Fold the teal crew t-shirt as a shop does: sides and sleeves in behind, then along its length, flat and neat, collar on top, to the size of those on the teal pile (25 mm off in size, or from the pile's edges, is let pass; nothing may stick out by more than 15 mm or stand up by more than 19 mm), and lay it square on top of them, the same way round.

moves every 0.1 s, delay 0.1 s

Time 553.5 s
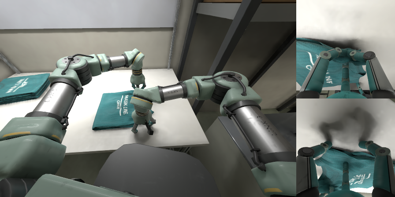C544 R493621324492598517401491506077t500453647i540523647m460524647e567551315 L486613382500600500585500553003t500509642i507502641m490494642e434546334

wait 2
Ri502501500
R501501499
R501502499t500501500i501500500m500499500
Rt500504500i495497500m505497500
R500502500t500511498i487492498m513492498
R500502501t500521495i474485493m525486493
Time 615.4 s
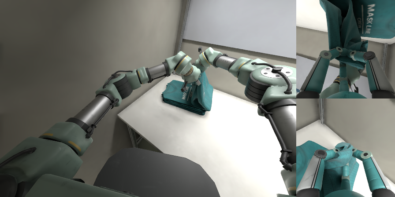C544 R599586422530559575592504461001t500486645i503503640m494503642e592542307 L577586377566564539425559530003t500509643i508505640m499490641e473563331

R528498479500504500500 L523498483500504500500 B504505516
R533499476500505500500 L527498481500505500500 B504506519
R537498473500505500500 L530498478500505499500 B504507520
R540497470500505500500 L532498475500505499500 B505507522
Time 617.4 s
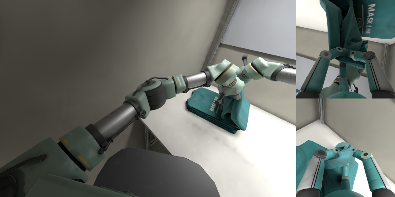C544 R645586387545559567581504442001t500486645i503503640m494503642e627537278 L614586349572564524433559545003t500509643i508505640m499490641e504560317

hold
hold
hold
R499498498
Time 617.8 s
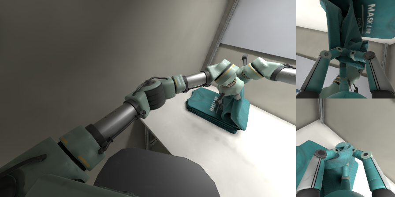C544 R645586387545559567581504442001t500486645i503503640m494503642e627537279 L614586349573564524433559545003t500509643i508505640m499490641e504560317

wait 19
R498498499 L497499499
R497499500
R495500502499499499500 L495501501
R493502503 L493502502
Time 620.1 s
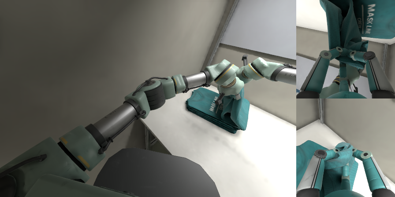C544 R645586388545559567581504442001t500486645i503503640m494503642e627537279 L614586349573564524433559545003t500509643i508505640m499490641e504561317

R491504505498499499500 L491505504
R490506506497499499500 L489506506499500501500
R489507508497498498500 L488508507499499501500
R488508508496498498500 L487509508498499501500
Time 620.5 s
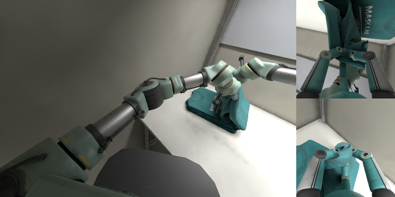C544 R642589390545560566582501443001t500486645i503503640m494503642e625538282 L611589351572565524432559544003t500509643i508505640m499490641e502562318

R487509509496498498500 L486511508
R487510509496498498500 L486511508498499501500
R487510509496498497500 L486512508
R487511509496498497500 L487512508498499502500
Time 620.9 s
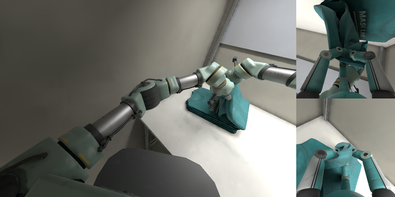C544 R639592393545562564583497445001t500486645i503503640m494503642e621539287 L608592354571566524431559543003t500509643i508505640m499490641e499565320

R487511509496498497500 L487512508
R488511508496498497500 L487512508498498502500
R488511508496498497500 L487513508
R488512508496498497500 L488513507498498501500
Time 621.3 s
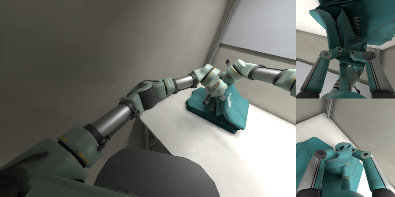C544 R635597397546564562584491447001t500486645i503503640m494503642e616541291 L604598358569568523429558540003t500509643i508505640m499490641e496567321

R488512508496498497500 L489513507498499501500
R488513507496498497500 L489513507498499501500
R489513507496498497500 L489513508498499502500
R489513506496498497500 L489514507498498502500
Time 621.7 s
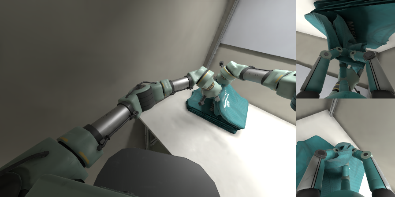C544 R632602400546566560585486450001t500486645i503503640m494503642e611544296 L601603360568570522428558538003t500509643i508505640m499489641e495569321

R490512506497498497500 L490513506
R491511505497498497500 L491512505498498501500i471507479
R493508504 L492509504
R494506503498499498500 L493507503499499501500
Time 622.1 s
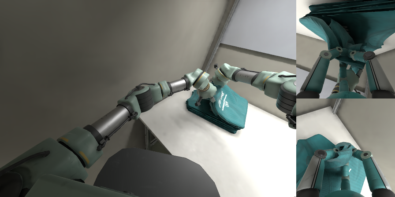C544 R629606402547566558586482452001t500486645i503503640m494503642e607547299 L598607363567571522426558535003t500509643i508505640m499489641e494571322

R496504501 L495504501
R496502500499499499500 L496502500
hold
hold
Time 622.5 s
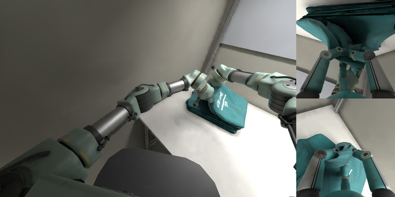C544 R628608403547567558586480453001t500486645i503503640m494503642e606548300 L597609364566572522426557535003t500509643i508505640m499489641e494572322

L498499498
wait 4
R498498499
hold
hold
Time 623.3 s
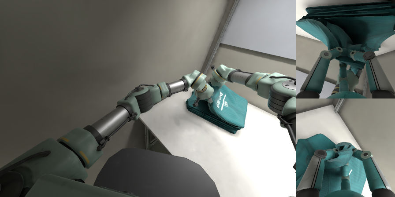C544 R628608403547567558586480453001t500486645i503503640m494503642e605548300 L597609364566572522426557535003t500509643i508505640m499489641e494572322

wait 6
R498498499499500500500 L498499499499500500500
R497499500 L497500500
R495502501 L495503502498499500500
R493505502499499499500 L493505503
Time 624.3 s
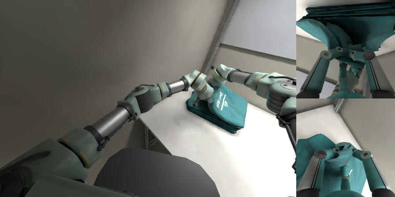C544 R628608403547567557586479453001t500486645i503503640m494503642e604549301 L597610364566572522426557534003t500509643i508505640m499489641e494572321

R492507503 L491508504499499501500
R491508504499498498500 L491509505499499502500
R491508504 L491510505
R492508504499498498500 L491510505499499502500
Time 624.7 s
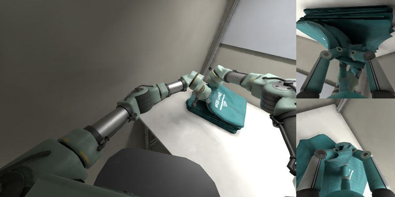C544 R626611405547567557586478454001t500486645i503503640m494503642e601551303 L595613366565573521424557532003t500509643i507505640m499489641e493573321

R492509504 L492510504499500502500
R493509504499498498500 L492510505499500502500
R493508504500498498500 L492510504499500502500
R493507503 L493509503500500502500m521522477
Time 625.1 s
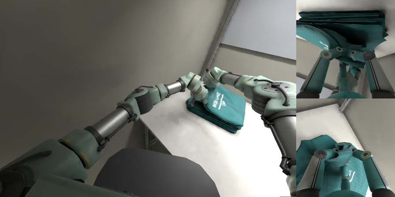C544 R624615407547567557587476456001t500486645i503503640m494503642e598555305 L593617368563575520423556531003t500509643i508505640m499489641e494574321

R495506501501499498500 L494506502500500502500
R496503500 L496504500
L497501499
hold
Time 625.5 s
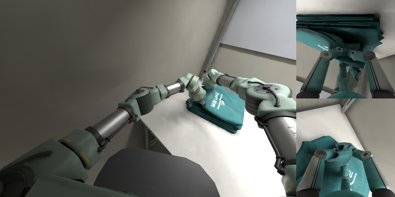C544 R623617408548566558587475457001t500486645i503503640m494503642e596557306 L591620369561576520422554531004t500509643i508505640m499489641e494574321

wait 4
L497498498
hold
hold
hold
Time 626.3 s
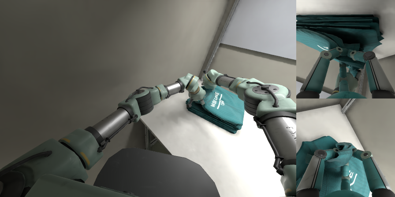C544 R623617408548566558587474457001t500486645i503503640m494503642e596557306 L591620369561576520422554531004t500509643i508505640m499489641e494575321

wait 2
Rt500526483m527485477 Lt500478486i472509479m520522478
Rt500517489i486491488m518490486 Lt500487492i481504488m512517487
Rt500500498i506502501m498502499 Lt500505500i501493501m492506500
Rt500487502i520510506m483510504 Lt500517503i516484506m478497505
Rt500485502i523512507m480512505 Lt500519503i520481506m475496505
Rt500486502i523512506m479511505 Lt500516503i520479506m477493504
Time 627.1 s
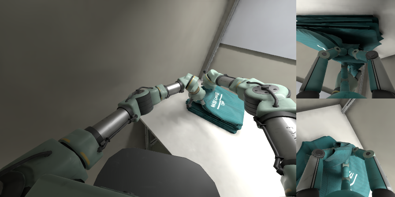C544 R623617408548566558587474457034t500473646i521512646m479512646e596557306 L591620369561576520422554531034t500526646i521490646m479488646e494575321

Rt500493501i512506502m490505502 Lt500506501i509490502m490496501
Rt500499500i502501500m498501500 Li502497500m498498500
Rt500497500i502501500m497502500 Lt500504500i503499500m498498500
R497498498 L497498497t500506500i504498500m496497500
R495498499500499499500i502501500 L496498496i504498500
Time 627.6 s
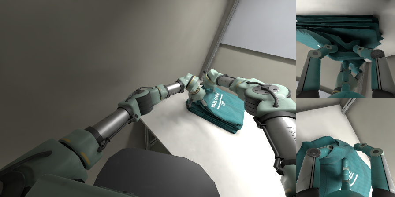C544 R623617408548566558587475457050t500467647i528516647m471517647e596557306 L591620369561576520422554531050t500533647i529483647m471484647e494575321

R492497501 L494498494
R489496503 L492498492500500501500m499499500
R486495506501500500500 L490498488
R483493507502500500500 L488498484499500502500
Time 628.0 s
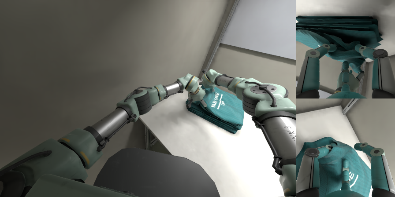C544 R621617410548565558587474458052t500466647i529517647m470517647e593558307 L590620368561577520422554531056t500536647i531482647m469482647e491575322

R482492507 L487497481499500502500
R482489506503499500500 L487496479499500503500
R483487505 L489494478499500504500
R485485504503499501500 L491493477498500506500
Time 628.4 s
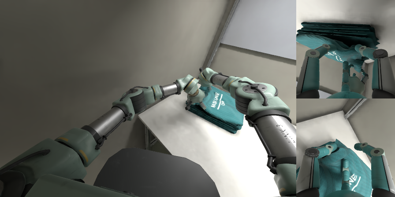C544 R616615413548564560587475458052t500466647i529517647m470517647e589557309 L586619362559578520420552531056t500536647i531482647m469482647e485576325

R486484502503499501500 L492491478498500507500
R488483499503499502500 L494490478498500507500
R489480496 L495489478498500507500
R492478494501499502500 L497489478498500506500
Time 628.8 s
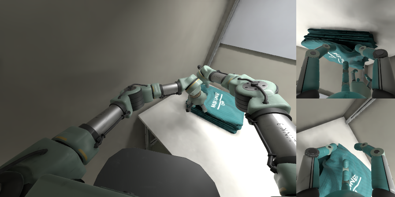C544 R611610414546563563588478458052t500466647i529517647m470517647e590554309 L584617354552584518416546529056t500536647i531482647m469482647e485572326

R493477492 L498488479498501506500
R494476492501499502500 L499489481498501506500
R494476491500500502500 L500488483498501506500
R496475491500500503500 L500488483499501506500
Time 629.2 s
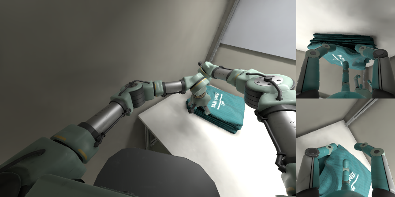C544 R609602413544563564589480459052t500466647i529517647m470517647e594547307 L584614348546587516413541529056t500536647i531482647m469482647e487567326

R496476490 L500489485499501505500
R498476489499500502500 L501489486499501504500
R499477488499501502500 L502490488499501504500
R499478488499501502500 L502489489499501504500
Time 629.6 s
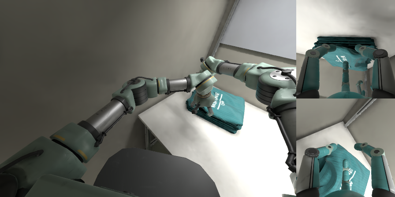C544 R609596410542565563589482459052t500466647i529517647m470517647e597541304 L584611344542590514412537529056t500536647i531482647m469482647e490563325

R500481489499501502500 L502491491
R500484491499501502500 L501492494500501502500
R500489493 L501494496500501501500
R499492495 L500495497
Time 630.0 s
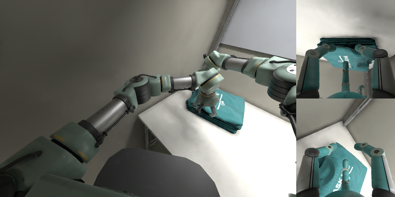C544 R609590407541567562589484458052t500466647i529517647m470517647e600537302 L585609341539591513411534530056t500536647i531482647m469482647e492560324

hold
L499498498
hold
hold
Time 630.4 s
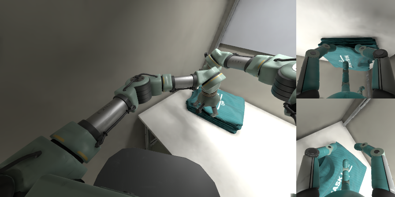C544 R609589407541567562589484458052t500466647i529517647m470517647e600536302 L585608341539591513411534530056t500536647i531482647m469482647e493560324

hold
hold
L499499500
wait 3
R500498496500500501500
R501497492
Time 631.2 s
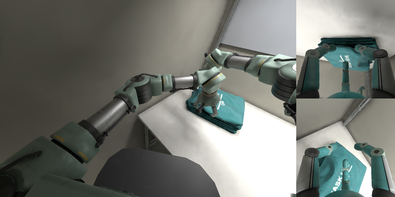C544 R609589406541567562589484458052t500466647i529517647m470517647e600536302 L586608341539591513411534530056t500536647i531482647m469482647e493560324

R503496486500500503500
R505495481500500503500
R507494474499500504500
R509492470499500505500
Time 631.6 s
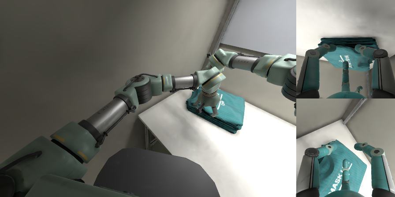C544 R611588400539569561590488458052t500466647i529517647m470517647e606533298 L586608341539591513411534530056t500536647i531482647m469482647e493560324

R510492466498501505500
R511492466498501506500
R510493466498501506500
R510493466498501506500
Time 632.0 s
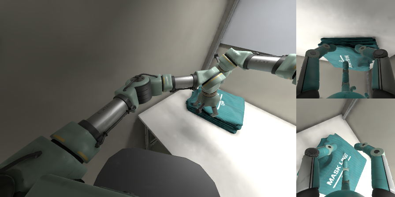C544 R615586391535572560590492457052t500466647i529517647m470517647e616530289 L586608341539591513411534530056t500536647i531482647m469482647e493560324

R510493465497501505500
R511492465497501505500
R511492466497501505500
R510493467498501505500
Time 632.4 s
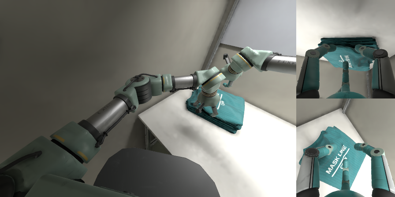C544 R619584378531576557590497456052t500466647i529517647m470517647e624527280 L585608341539591513411534530056t500536647i531482647m469482647e493560324

R509493470498501505500
R508494474498500504500
R505495480498500503500
R503496486
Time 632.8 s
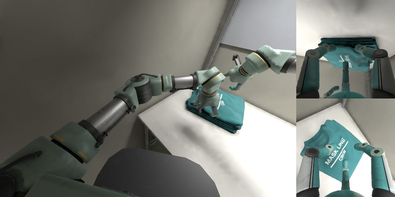C544 R622583370527578556590500456052t500466647i529517647m470517647e629527272 L585608341539591513411533530056t500536647i531482647m469482647e493560324

hold
hold
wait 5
R499498500
hold
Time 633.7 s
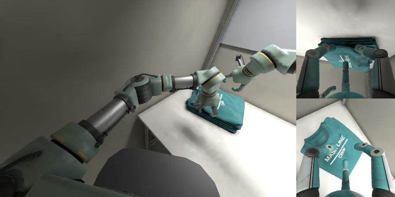C544 R622583369527579555590500456052t500466647i529517647m470517647e630527270 L585608341539591513411534530056t500536647i531482647m469482647e493560324

hold
R498499499
hold
Rt500496500i503502500m497501500 Lt500504500i504498500m497498500
Rt500488500i511506500m490506500 Lt500513500i511494500m489494500
R497498499500501500500t500480500i518510500m483510500 Lt500520500i518490500m482490500
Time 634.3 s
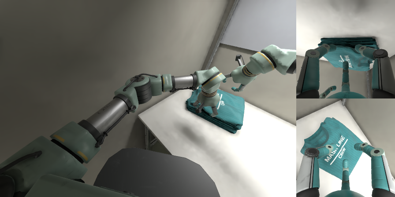C544 R622583369527579555590500456060t500462647i532519647m467519647e630527271 L585608341539591513411534530064t500540647i534480647m466480647e493560324

R496498499t500475500i522513500m478513500 L498499499501500500500t500525500i522487500m478487500
R494498500t500473500i524514500m476514500 Lt500525500i524486500m476486500
R492498500t500473499i524514499m476514499 L497500500502500500500t500527500i524486500m476486500
R490498501t500482500i519511499m481511499 L496500500503500500500t500518500m483490499
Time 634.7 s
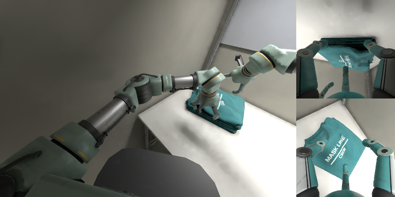C544 R621583370528579555589500455115t500434647i556532648m444533648e629526271 L585608341539591513411533531119t500568647i558466647m442466648e493560324

R489499501500501501500e494498508 L496501501503499500500i509495499
R488498501t500494500e493497509 L496501501503499500500t500503499
R487498501501501501500t500497499 L496501501503499500500
R486498502t500499499 L496501500504500500500
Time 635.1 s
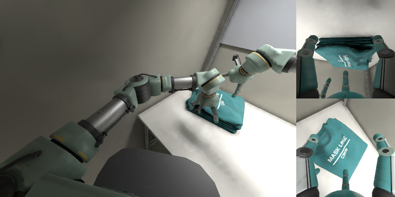C544 R618583370527579555589501454142t500418647i571541647m429541646e628525273 L584609342538591517410532531142t500582647i571459647m429459647e492561325

R486498502501501501500 L496501500504500500500
R487498502 L496501501503499500500t500499500
R487498502 L496501501503499500500
R487499502500501500500 L496501501503499500500
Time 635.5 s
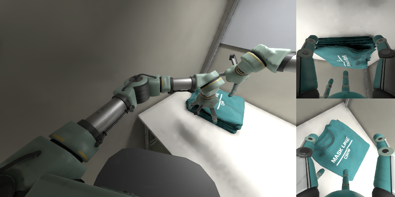C544 R614583371527579555589502454142t500418646i571541647m429541646e626525275 L584610343538590521410531532142t500582646i571459647m429459647e491561325

R486499502500501500500 L496501501504499500500
R486499501 L495501501504499500500
R486498501500501501500 L496500501504499500500
R486498501501501501500 L496500500503500501500
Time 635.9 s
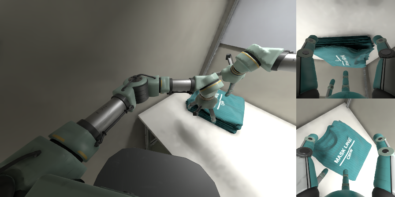C544 R610583372527579555588503453142t500418646i571541647m429541646e624524277 L583611343538589525410529532142t500582646i571459647m429459647e490561326

R487498502 L496500501503499501500
R487499502501501501500 L496501500504499501500
R487499502 L496501501504499501500
R486498502500502500500 L496501501504500501500
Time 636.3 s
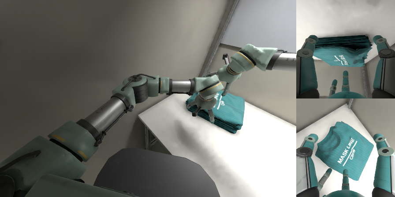C544 R606583373527579555588504452142t500418646i571541647m429541646e623524279 L582611344537589529409527532142t500582646i571459647m429459647e490561326

R486498502 L496501501503499501500
R486498502500501500500 L496501500503499501500
R487498501500501501500 L496501500504499501500
R487499501 L497500501504500501500
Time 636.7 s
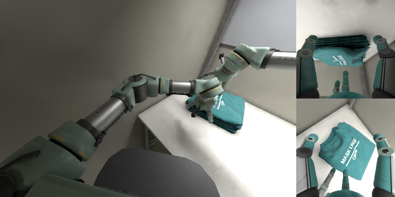C544 R602583374528579555587504450142t500418646i571541647m429541646e620523282 L581612345535588532409525532142t500582646i571459647m429459647e490560326

R488499501501501501500 L497500501504499501500
R489499501 L497500501503499501500
R490498501 L497500500
R492498501 L497500500502500501500
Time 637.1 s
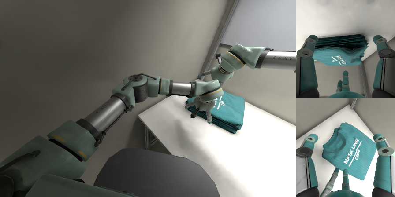C544 R598583375527579555586505450142t500418646i571541647m429541646e618523283 L580613346534587536408522533142t500582646i571459647m429459647e490560326

R494498500500501500500
R496498500
R497498499
R498498499500500500500
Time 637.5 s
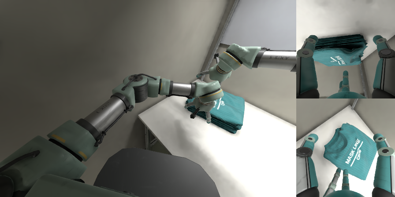C544 R597583375528579555586505449142t500418646i571541647m429541646e618523284 L580613346533587537408521533142t500582646i571459647m429459647e490560326

hold
hold
R499499499500500501500 L498499499
R499500499501500502500
R500502500502499504500 L498500498
